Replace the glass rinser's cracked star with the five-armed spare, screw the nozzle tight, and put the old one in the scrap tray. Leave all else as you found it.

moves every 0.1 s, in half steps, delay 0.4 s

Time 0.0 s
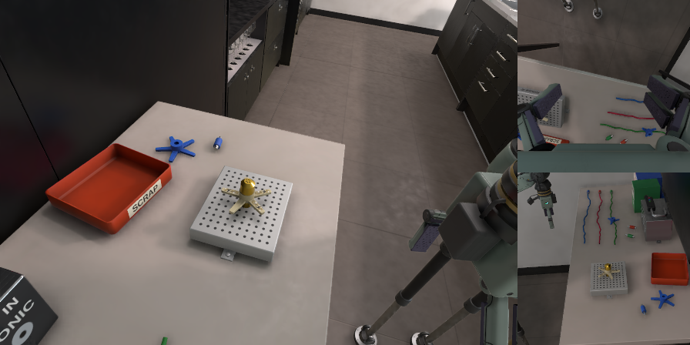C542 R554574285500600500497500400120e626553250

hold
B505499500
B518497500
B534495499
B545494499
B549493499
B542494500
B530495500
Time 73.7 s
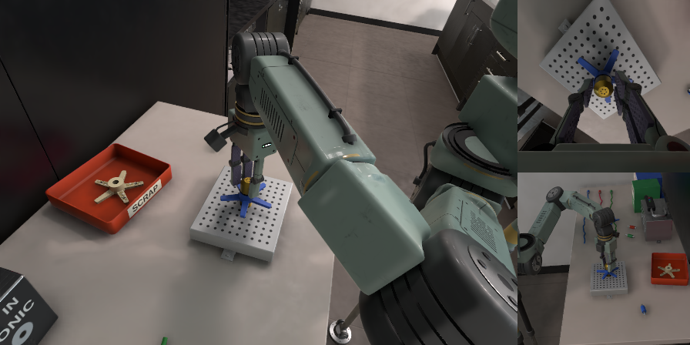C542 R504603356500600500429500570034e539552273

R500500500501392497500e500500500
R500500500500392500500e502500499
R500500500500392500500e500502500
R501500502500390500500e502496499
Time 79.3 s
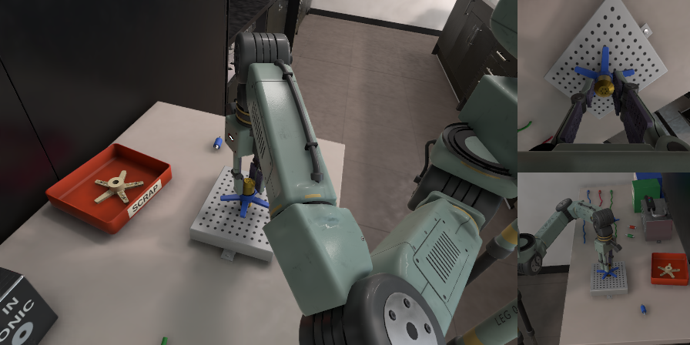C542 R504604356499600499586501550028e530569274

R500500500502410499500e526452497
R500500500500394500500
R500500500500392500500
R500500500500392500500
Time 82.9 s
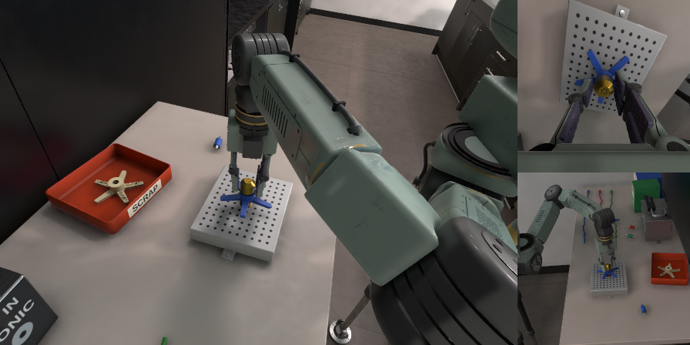C542 R504604356500600500600500499034e540550274

R499500498500608500500
R499500498500608500500e491520500
R499500498500608500500e500500500
R499500498500608500500e503494498
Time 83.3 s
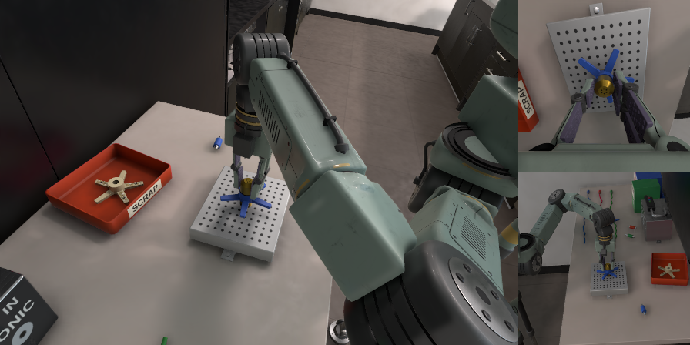C542 R504604356500600500583500444028e535559273

R499500498500608500500e499504498
R499500498501608502500e500504500
R499500498501610502500e505496497
R499500498501610502500e503498498
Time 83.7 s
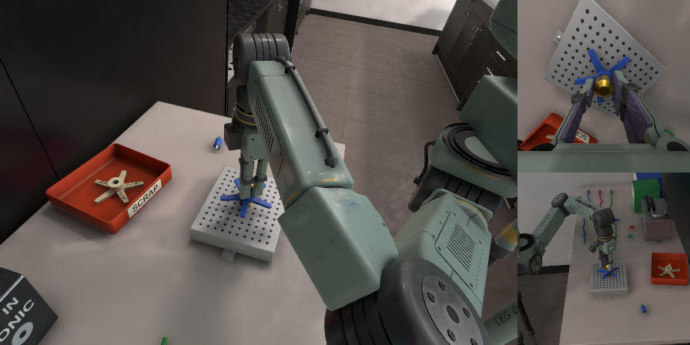C542 R504604356500600500516500401028e534561273

R497500499500610500500e503492501
R497500499500606500500e497504502
R497500499500608500500e500500500
R497500499501610502500e502500499
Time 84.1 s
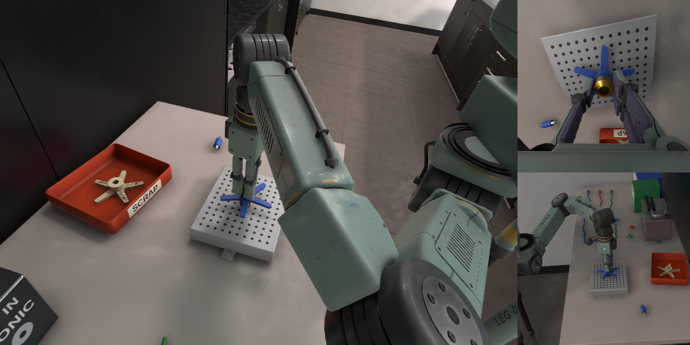C542 R504604356500600500439500421028e534562273

R497500499501608502500e503496498
R498500501501606502500e504490500
R498500501501608502500e502498499
R498500501501610502500e500502500
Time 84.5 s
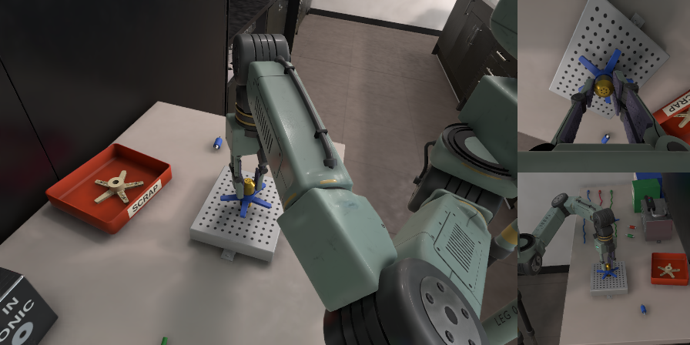C542 R504604356501600500401501490028e534562273

R498500501501608502500e497508499
R498500501501606502500e503496498
R498500501501610502500e499504498
R500500500501608502500e502502496
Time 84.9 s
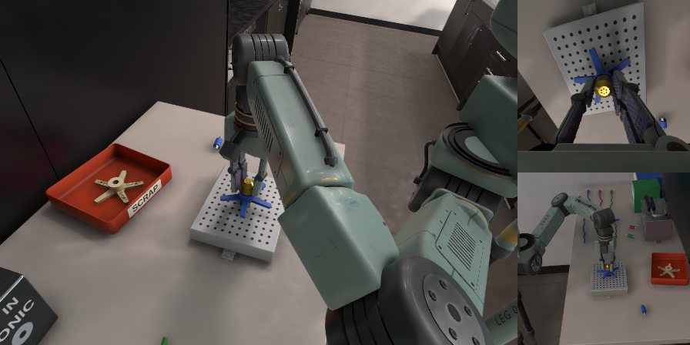C542 R504604356501600500424501565028e534561273

R500500500503610501500e502502499
R500500500503608501500e505498497
R500500500502608499500e495516498
R500500500502608499500e484540500
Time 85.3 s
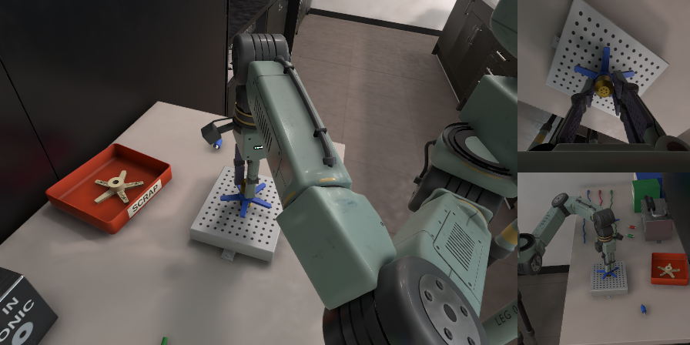C542 R504604356500600499495501600028e533562273

R500500500502602499500
R500500500502564499500e488532502
hold
R500500500502504499500
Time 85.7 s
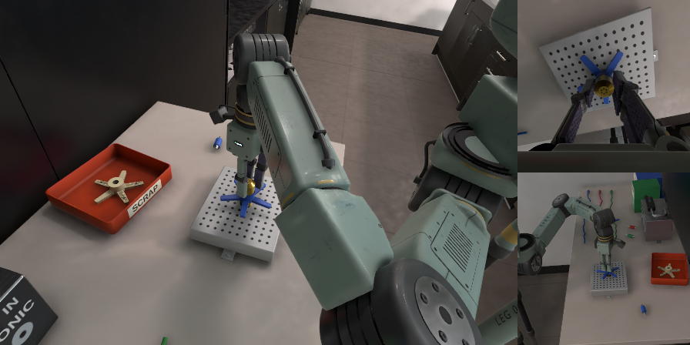C542 R504604356500600499569501572028e532565274

hold
hold
R500500500502490499510
R500500500502476499506
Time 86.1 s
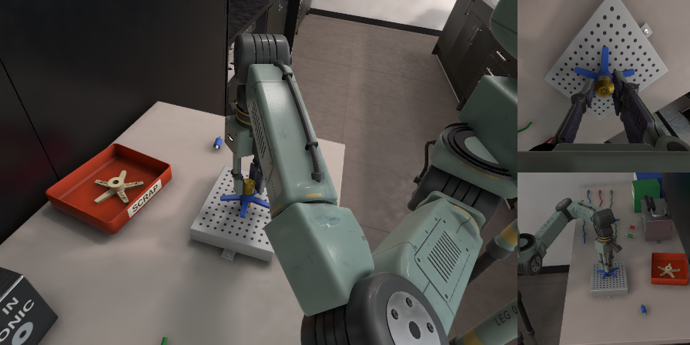C542 R504604356500600499587501550028e530569274

R500500500502446499500e513476495
R500500500500416500500
R500500500500402500500e523452496
R500500500500402500500
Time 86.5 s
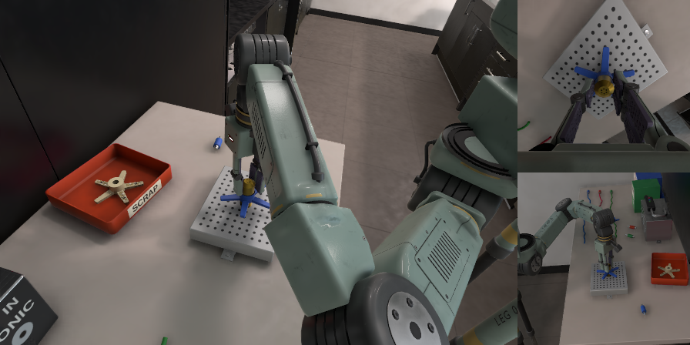C542 R504604356500600500583500556034e530568274

R502500499500402500500e524454498
R500500500500400500500e526450501
R500500500502398499500e517470502
R500498500502398499500e507490501
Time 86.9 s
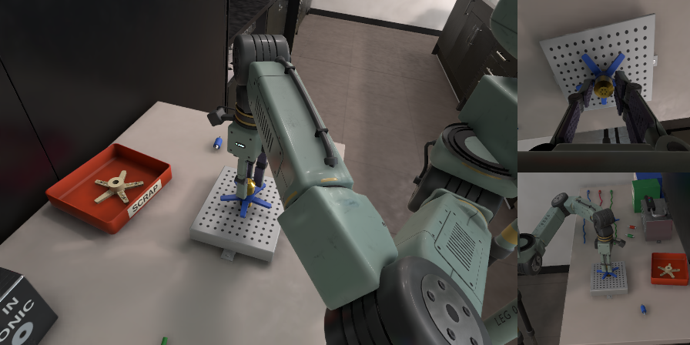C542 R504604356500600500529500596034e535559273

R500500500500398500500e497506499
R500500500500402500500e497504499
R500500500500400500500e497504499
R500500500500406500500
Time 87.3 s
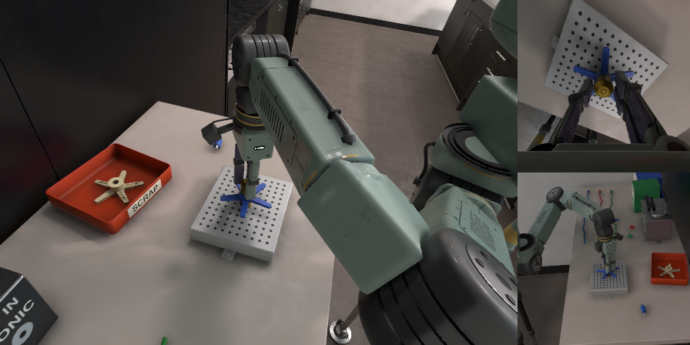C542 R504604356500600500455500589034e538552273

R500500500500442500500
R500500500500480500500
hold
hold
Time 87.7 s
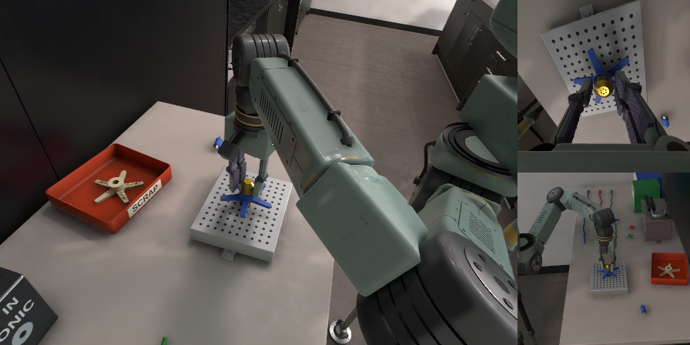C542 R504604356500600500407500536034e538552273

R500500500500508500466
R500500500500522500500
R500500500500556500500e487526498
R497500499500586500500
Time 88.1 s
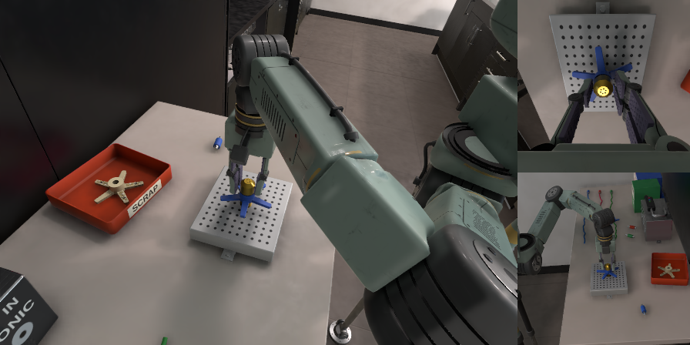C542 R504604356500600500404500528034e539551273

R497500499500600500500e475548500
R498500501500602500500e481536499
R498500501501602502500e493516499
R498500501501602502500e497508499
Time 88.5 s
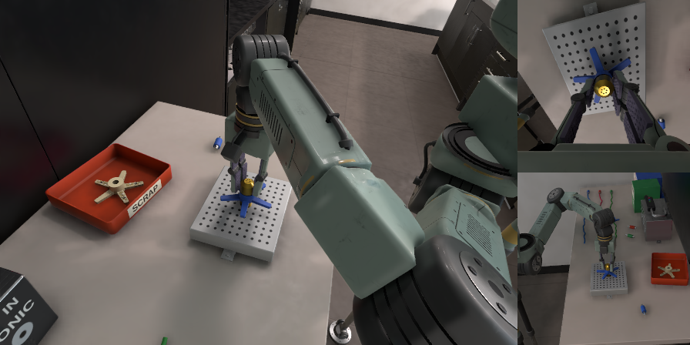C542 R504604356500600500421500562028e536557273

R498500501501602502500e502500499
R498500501501598502500e499506498
R500500500500584500500e502498496
R500500500502564499500e505494497
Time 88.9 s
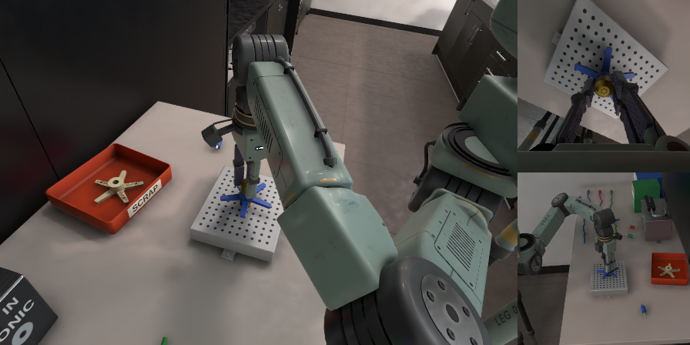C542 R504604356501600499486501599028e533562273

R500500500500536500500
R500500500500514500500
hold
hold
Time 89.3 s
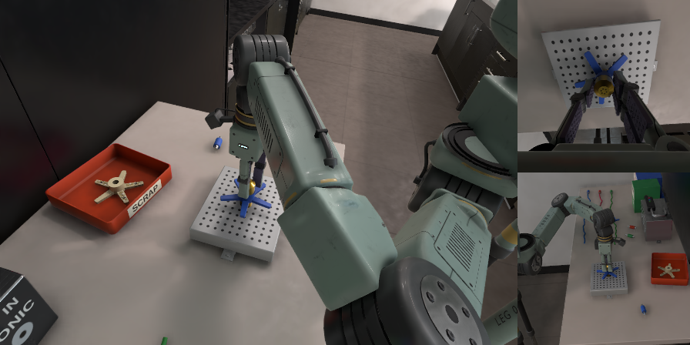C542 R504604356500600500545500589028e534561273

R500500500500502500522
hold
hold
R500498500502500499500
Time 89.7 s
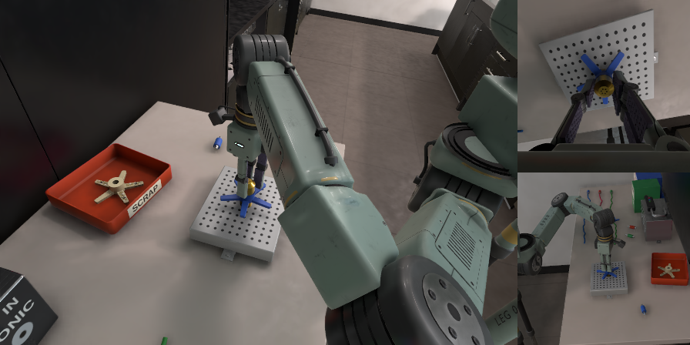C542 R504604356500600499550501587028e534561273

hold
hold
hold
hold
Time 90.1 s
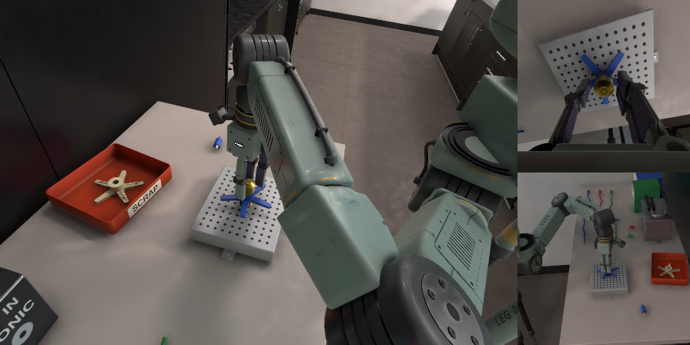C542 R504604356500600500551500586050e534561273

R500488500
R500470500
R500450500
R500434500e506466510
R500428500e507460512
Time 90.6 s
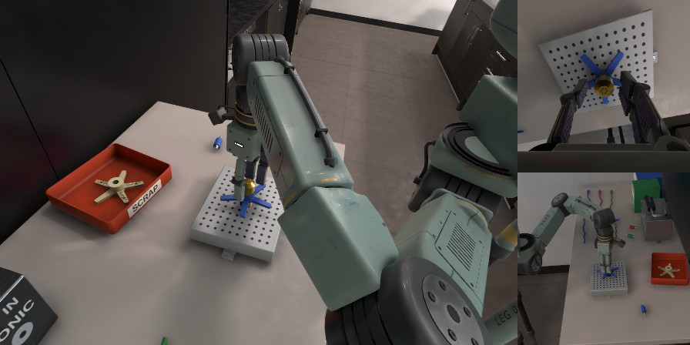C542 R504603356500600500551500586050e534561273

R500430500e505464513
R500448500e503474510
R500468500
R500484500
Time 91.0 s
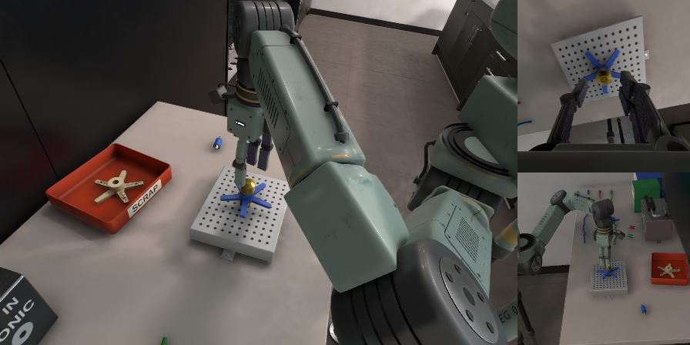C542 R504590356500600500550500586050e535555275

hold
hold
hold
hold
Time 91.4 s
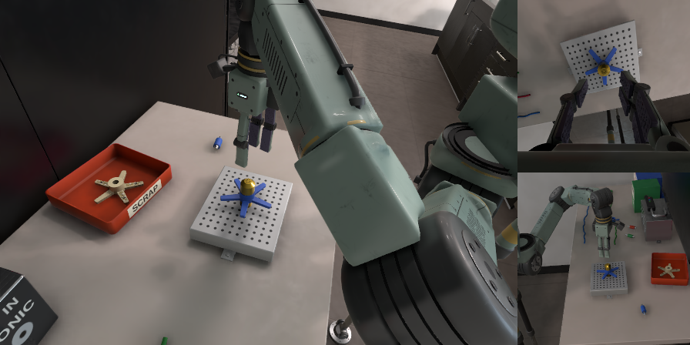C542 R504581356500600500550500586050e535551277

hold
hold
hold
hold
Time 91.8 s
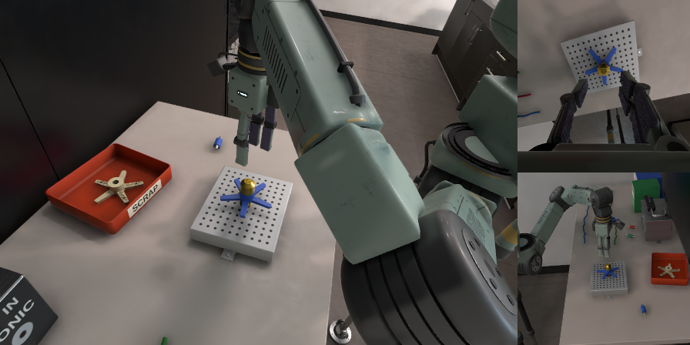C542 R504581356500600500550500586050e535551277

hold
hold
hold
hold
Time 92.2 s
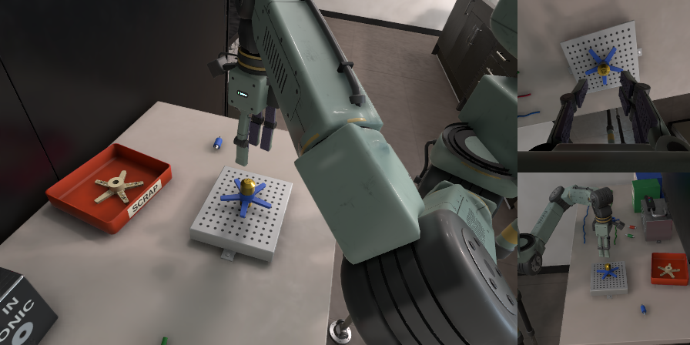C542 R504581356500600500550500586050e535551277

done
